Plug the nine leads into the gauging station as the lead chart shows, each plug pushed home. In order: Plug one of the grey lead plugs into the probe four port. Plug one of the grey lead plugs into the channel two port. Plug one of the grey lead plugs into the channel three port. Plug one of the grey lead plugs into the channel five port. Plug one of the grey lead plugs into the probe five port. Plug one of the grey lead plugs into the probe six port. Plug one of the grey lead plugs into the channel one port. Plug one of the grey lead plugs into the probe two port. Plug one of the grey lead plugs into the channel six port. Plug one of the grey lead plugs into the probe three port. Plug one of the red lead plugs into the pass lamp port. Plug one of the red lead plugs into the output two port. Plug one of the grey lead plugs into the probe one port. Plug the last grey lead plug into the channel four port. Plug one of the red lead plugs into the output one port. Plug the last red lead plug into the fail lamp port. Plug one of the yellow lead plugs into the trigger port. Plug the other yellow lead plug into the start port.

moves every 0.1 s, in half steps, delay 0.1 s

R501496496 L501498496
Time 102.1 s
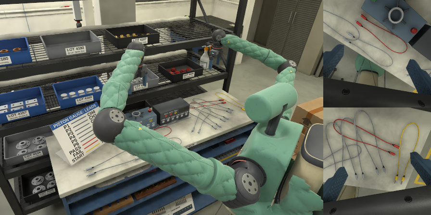C533 R593667640500600500560500580110e708652607 L466654527500600500560500580110e457621402

R501494496 L501494496
R501486496e490484503 L501488496e499496514
R501476496e490472503 L500478497e499484514
R501466496e490460503 L501468498e497474515
R501458496e490454503 L502458497e497466515
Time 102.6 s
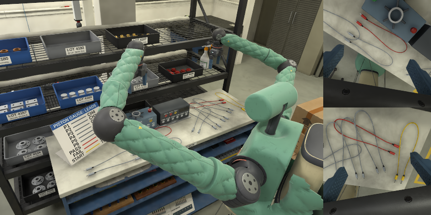C533 R593665640500600500560500580110e708651607 L466653527500600500560500580110e457619402

R500450497e490448503 L501452496e499462514
R500442497e489444502 L501442496e501458516
R501442496e489444502 L501444496e501458516
R502450497e490450503 L501450496e499462514
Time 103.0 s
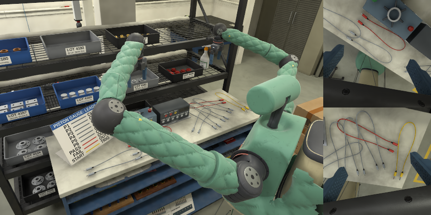C533 R593655640500600500560500580110e708642607 L466643527500600500560500580110e457610402

R502456497e490452503 L500458497e497464515
R500454497e490450503 L500454497e498462516
R500454497e490450503 L500456497e499462514
R501454496e490450503 L501456496e499462514
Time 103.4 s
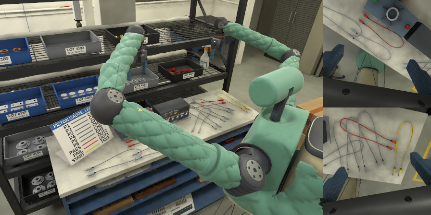C533 R593645640500600500560500580110e708630607 L466632527500600500560500580110e457599402

R501454496e490452503 L501456496e497464515
R501454496e490448503 L501454496e497462515
R501452496e490446503 L501452496e498458516
R501452496e490446503 L501452496e499458514
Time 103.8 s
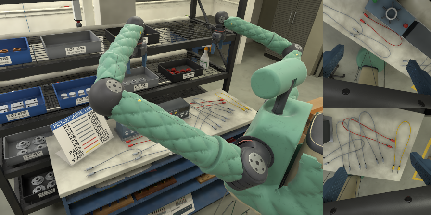C533 R593637640500600500560500580110e708624607 L466625527500600500560500580110e457592402

R501448496e490446503 L501450496e498460516
R501450496e490446503 L501452496e498460516
R501448496e490444503 L501450496e498458516
R501452496e490446503 L501452496e498458516
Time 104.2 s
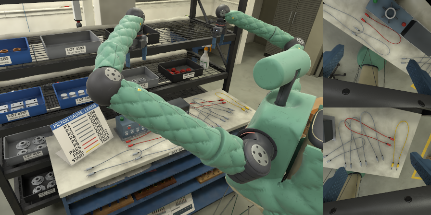C533 R593627640500600500560500580110e708614607 L466615527500600500560500580110e457583402

R501450496e490446503 L501452496e498460516
R501450496e490446503 L501452496e500458517
R501450496e489444502 L501452496e500458517
R502454497e490450503 L501456496e498462516
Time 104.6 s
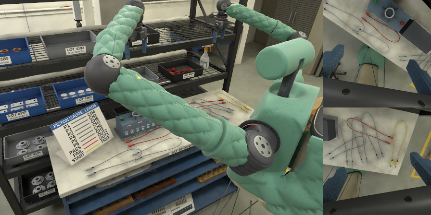C533 R593617640500600500560500580110e708603607 L466605527500600500560500580110e457571402

R501452496e490448503 L501452496e498462516
R501452496e490446503 L501452498e498460516
R501456496e490448503 L501458496e498462516
R501464496e492454504 L501466496e497466515
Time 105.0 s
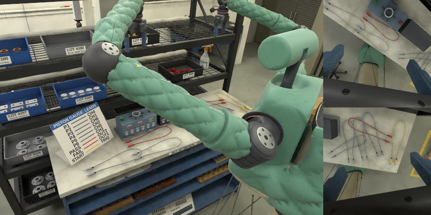C533 R593609640500600500560500580110e708596607 L466597527500600500560500580110e457564402

R501476496e490464503 L501476496e497476515
R501486496
L501496496
hold
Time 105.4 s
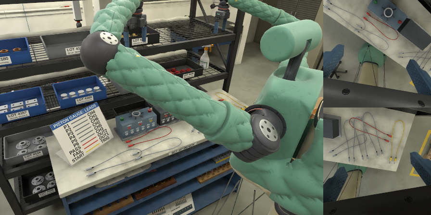C533 R593604640500600500560500580110e708590607 L466592527500600500560500580110e457558402

hold
R501494496
hold
E502511
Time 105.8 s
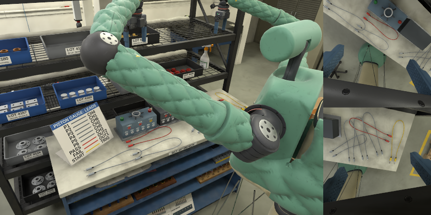C533 R593604640500600500560500580110e708590607 L466592527500600500560500580110e457558402

E507534
E512557
E513564
E510549
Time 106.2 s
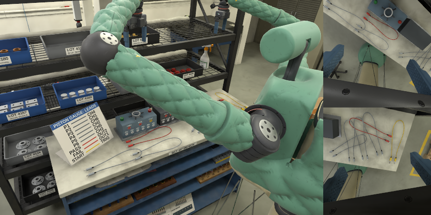C533 R593604640500600500560500580110e708590607 L466592527500600500560500580110e457558402

hold
L501496496
hold
hold
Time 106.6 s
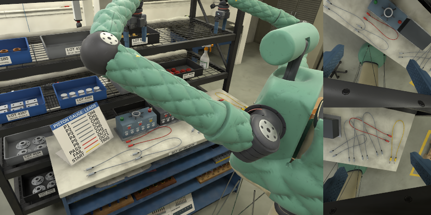C533 R593604640500600500560500580110e708590607 L466592527500600500560500580110e457558402

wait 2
L511512499500496500460
L524532502500492500460
L543560507502486501460
L555580512502480501460e493516531
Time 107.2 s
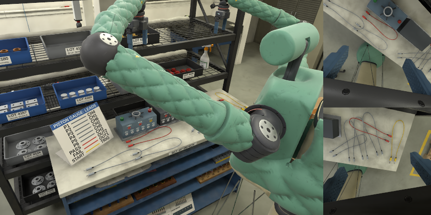C533 R593604640500600500560500580110e708590607 L469597528500600500557500582085e457559402

L570598516502472501462e495514537
L575604515502466501500e497514544
L575606515502460501500e498516550
L575606515500458500500e500514557
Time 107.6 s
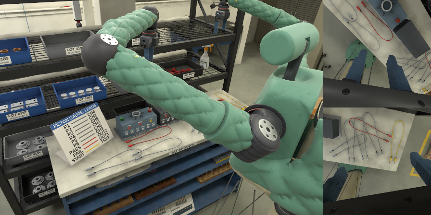C533 R593604640500600500560500580110e708590607 L483617532498600500538501592036e456561407

L575606515502454501500e503512562
L575606515502452501500e505512569
L573604516502450501500e508512572
L573604516502450501500e512512580
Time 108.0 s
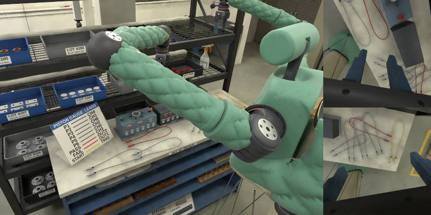C533 R593604640500600500560500580110e708590607 L498640536497600500506501600036e457562417

L574604514502448501500e515514585
L571600514502448501500e517516589
L571600514500448503500e522520596
L573602516500448503500e527526603
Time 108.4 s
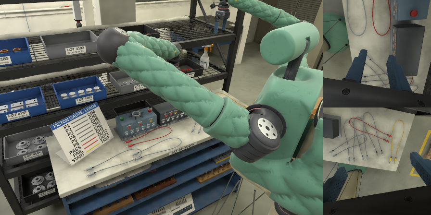C533 R593604640500600500560500580110e708590607 L515664540496600498465500594036e462564436

L573602516500450500500e530530602
L575606515500450500500
L573602516500452503500
L573604516500454503500
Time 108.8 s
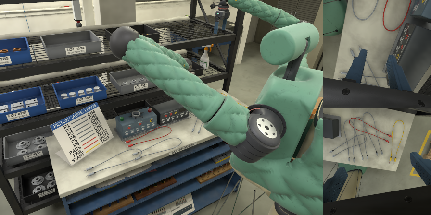C533 R593604640500600500560500580110e708590607 L528684544496600496438500578036e467567451

L573604516500456500500e543554605
L575608515500458500500
L573604516500464500500
L571606514500468500500
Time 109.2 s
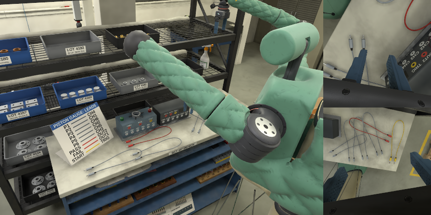C533 R593604640500600500560500580110e708590607 L543706548496600494417500556036e475575471

L555592512502476501500
L541578507502482501500e534560562
L523554503502490501500e523546542
L510536498e512536526
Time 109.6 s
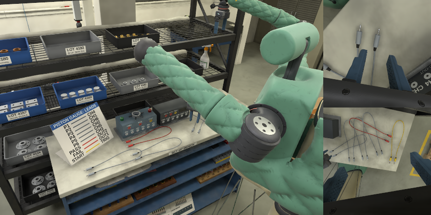C533 R593604640500600500560500580110e708590607 L553725551497600493409500542036e483587486

L503516497e503526513
L500504497e502516507
hold
hold
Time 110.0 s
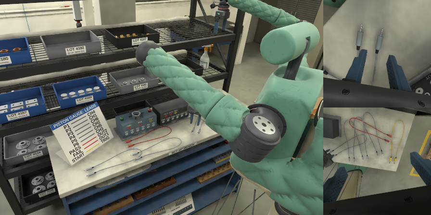C533 R593604640500600500560500580110e708589607 L554728550497600494409499541036e485591489

hold
hold
L501496496
L499494494
hold
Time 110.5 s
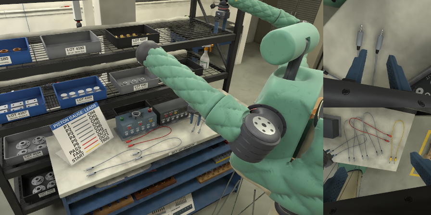C533 R593604640500600500560500580110e708590607 L554728550496600494409499541036e485590489

hold
hold
L499510494489498504488
L496524492477498509500
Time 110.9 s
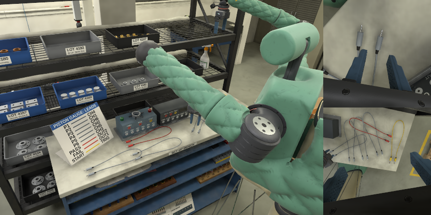C533 R593604640500600500560500580110e708590607 L554728550496600493409499541036e485590489

L495534491470498511500e519570539
L496536489470498511500e512584533
L496532486477500509500e504586524
L497522487485500509500e503564515
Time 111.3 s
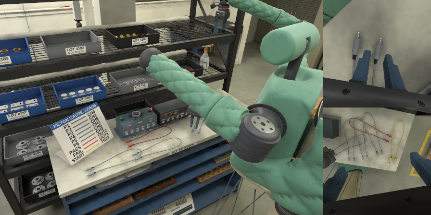C533 R593604640500600500560500580110e708589607 L553735549489596473408501540024e488600495

L498510490493500505500e495552506
L499506494e493546502
L500500497
hold
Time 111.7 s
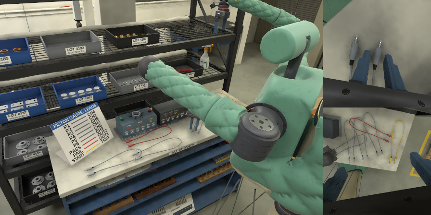C533 R593604640500600500560500580110e708589607 L552738548487594468408500540024e486609495

hold
L500498497500500500476
hold
hold
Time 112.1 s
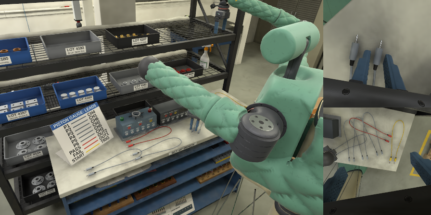C533 R593604640500600500560500580110e708589607 L553738548487594468408500540013e486610495

hold
hold
hold
L501478498
L497460497500502500500
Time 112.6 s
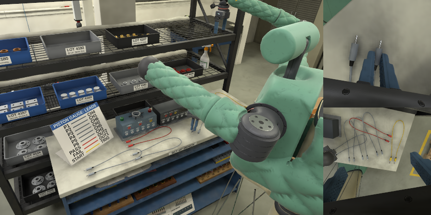C533 R593604640500600500560500580110e708589607 L553738547487594468408500540011e486610495

L479440491500516500500
L459432484500532500500
L437434479500548500500
L422448475500560500500
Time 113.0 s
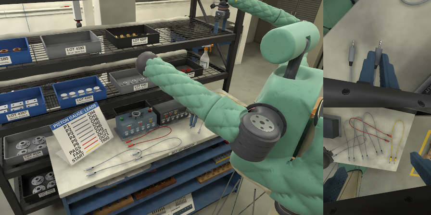C533 R593604640500600500560500580110e708589607 L549728546483594470413500550011e483602491

L416464473500568500500
L418474474500570500500e473466457
L422482475502572501500e474466456
L424486476502572501500e471470450
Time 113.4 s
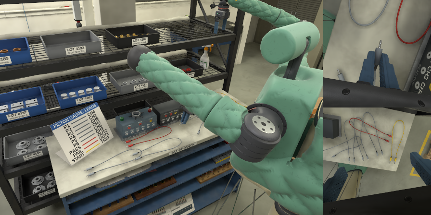C533 R593604640500600500560500580110e708589607 L532720542472594481444501583011e476592481

L427490476500572500500e466478446
L422492475500574500500e464478440
L424494476500572500500
L424496476500572500500e447508420
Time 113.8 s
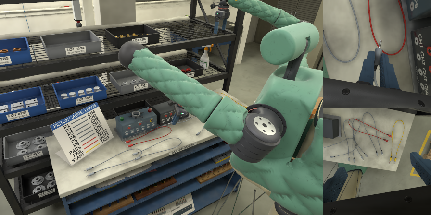C533 R593604640500600500560500580110e708590607 L515718537466594500500500600011e467583464

L424498476500572500500e431534402
L421502474502572501500e420554380
L419504472502572501500e423564370
L416504473500570500500e430580362
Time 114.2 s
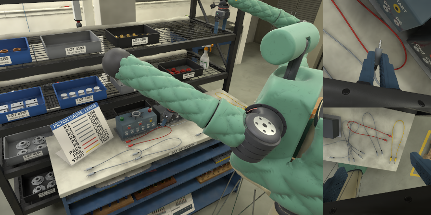C533 R593604640500600500560500580110e708590607 L499719532470594517549500587011e452591440

L415510477500562500500e445574377
L417520481500556500500e460568397
L438534493502542501500e476568438
L459546503502530501500e486560476
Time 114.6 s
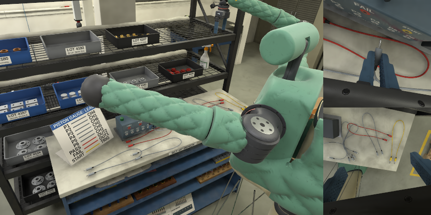C533 R593604639500600500560500580110e708590607 L482722529480594527580500559011e443604417

L478546508
L489530507
L499514502500500500500
hold
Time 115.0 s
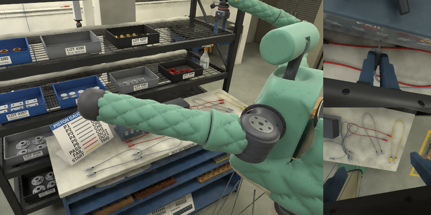C533 R593604640500600500560500580110e708590607 L477730530482594529585500552011e442610417

hold
L501498496
hold
hold
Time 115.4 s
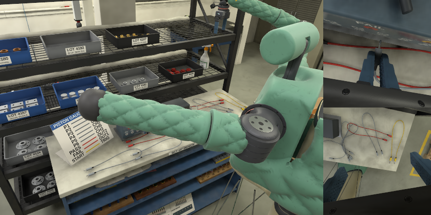C533 R593604640500600500560500580110e708590607 L477730530483594529585500552011e442610417

L501498498500502500500
L501498498
hold
hold
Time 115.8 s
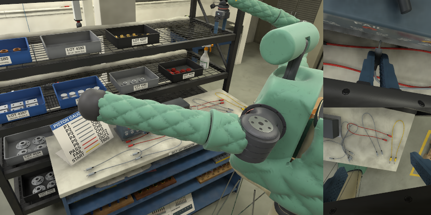C533 R593604640500600500560500580110e708590607 L477731530483594529586500551011e442610417

hold
L496498499
L492498504
L492498506
L495498506
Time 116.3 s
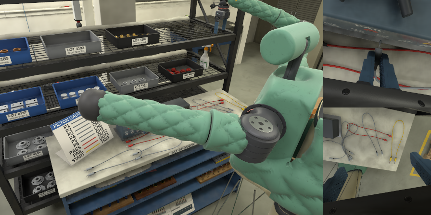C533 R593604640500600500560500580110e708590607 L477731531483594529586500551011e442610418

L496498505
L496498505
L496498505
hold
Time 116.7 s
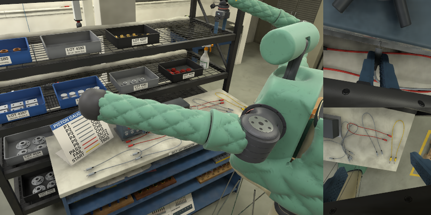C533 R593604640500600500560500580110e708590607 L476731532483594529586500551011e442610418

hold
hold
L495498506
L490498512
L488498518
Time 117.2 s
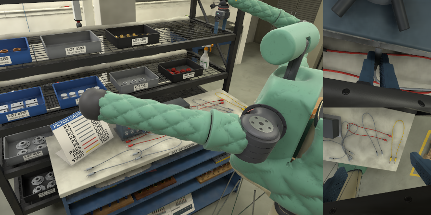C533 R593604640500600500560500580110e708590607 L475731534483594529586500551011e442610420

L488498518
hold
L492498509
hold
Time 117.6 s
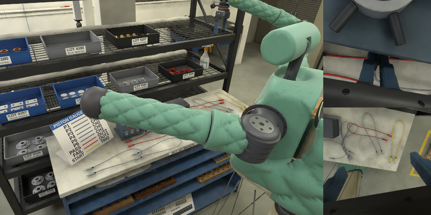C533 R593604639500600500560500580110e708590607 L474731535484595528586500551011e443610421

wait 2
L496498502
L500498497504500501513
L501498496
hold
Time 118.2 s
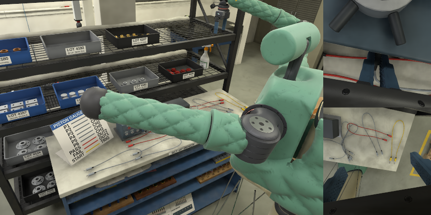C533 R593604640500600500560500580110e708590607 L474731535483594528586500551014e443611420

L502496494
hold
hold
hold
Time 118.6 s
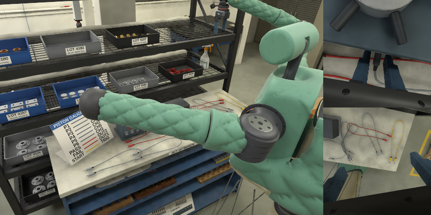C533 R593604640500600500560500580110e708590607 L474731535483594529586499551024e442611419

hold
L504482493
L510464488500498500500
L525446482500492500500e506468505
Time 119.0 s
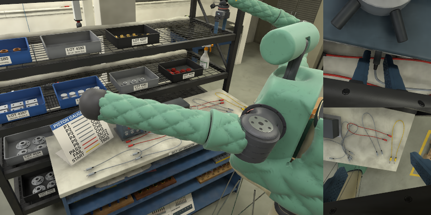C533 R593604640500600500560500580110e708590607 L474730534483594529586499551024e442610419

L545442480498482499512e509468518
L574454489495470496500
L596474496494460495500
L610490502492450494500
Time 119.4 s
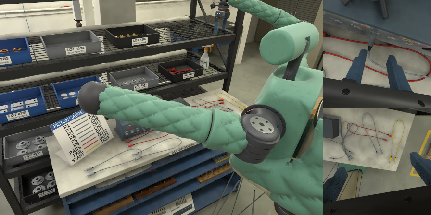C533 R593604639500600500560500580110e708590607 L483720532481595526579499561036e443604420

L611492503492442494500
L610496502494438492500e527526597
L602498501495438491500e529528591
L602498501496436489500e526534581
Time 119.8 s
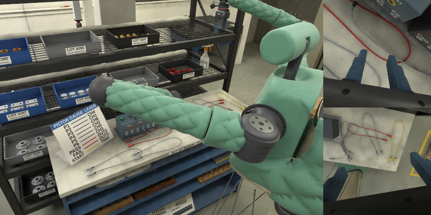C533 R593604640500600500560500580110e708590607 L508718533478597511545500589036e449608442

L601498500496436489500e529542578
L601500500499436489500e527546568
L604500503499436489500e526546566
L606502504502438488500e529550563
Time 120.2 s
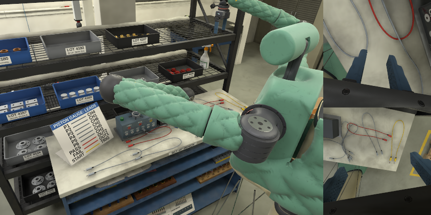C533 R593604640500600500560500580110e708590607 L529719533483599500500500600036e454616455

L607504502502440488500e533550564
L607510502502444491500
L606512504504450493500
L588526500502464494500
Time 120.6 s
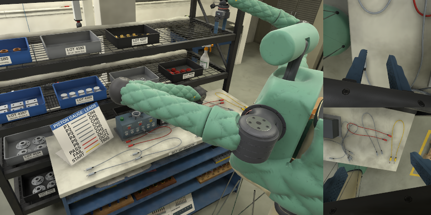C533 R593604640500600500560500580110e708590607 L551720535490599495460500592036e461625468

L565530499502474494500
L537532499503486497500
L515528497
L503516497
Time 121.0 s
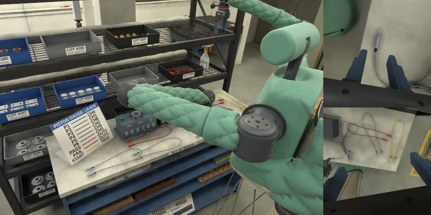C533 R593604640500600500560500580110e708590607 L562726535494600495446501584036e465632473

hold
hold
hold
hold
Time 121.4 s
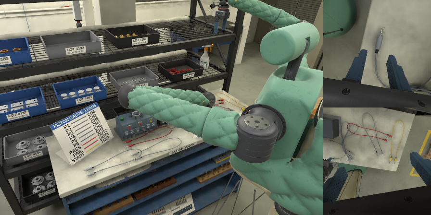C533 R593604640500600500560500580110e708590607 L563728535494600496446500584036e465634473

hold
L498496496500498500500
hold
hold
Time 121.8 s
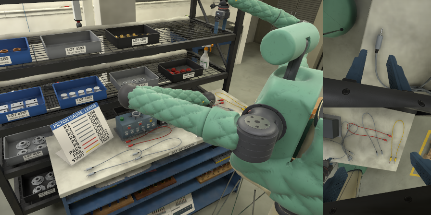C533 R593604640500600500560500580110e708590607 L563728535494600496445500584036e465634473

hold
hold
L498508496494500511489
L494520492488502521500
L494530492483502527500
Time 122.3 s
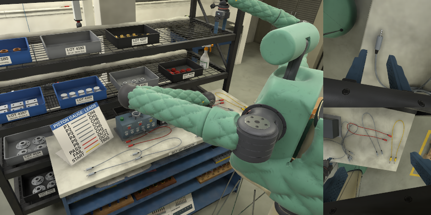C533 R593604640500600500560500580110e708590607 L562729535490599493445500584027e468633477

L490536490483500527500
L491530492487500523500
L492522491491500514500
L494512492496500507500
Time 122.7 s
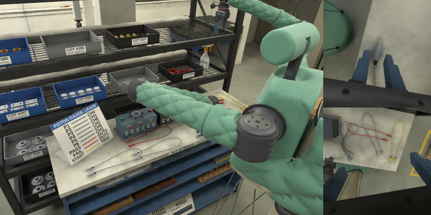C533 R593604640500600500560500580110e708589607 L560736534473595482446500584025e476633486

L497506495
hold
hold
L503498497500500500476
